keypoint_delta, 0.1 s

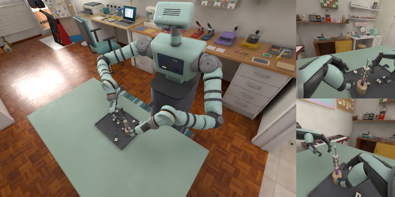R -172 615 437, 61 74 -29, -43 0 -90, 15, tips 13 20 104, 13 59 106, 6 36 62. L -101 591 354, -54 71 45, 64 0 77, 30, tips 13 -18 104, 18 -61 105, 4 -60 105. Base. Camera 718, -3 73 69, 100 5 0

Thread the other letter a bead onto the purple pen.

R498512493505499529512499517t500500500i500500500m500500500 L500500500503500504497500497t500500500i500500500m500500500 B500500500
